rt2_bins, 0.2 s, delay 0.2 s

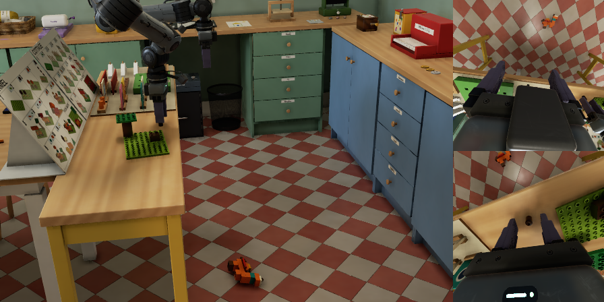R 319 -153 794, 0 0 -100, -13 -99 0, 48. L 495 171 894, 0 0 -100, 0 -100 0, 94. Base. Camera 416 -1845 1389, 6 91 -40, 100 -9 -4

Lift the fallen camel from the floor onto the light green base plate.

0 128 128 146 128 128 128 82 128 128 128 128 128 128 0 128 128 128
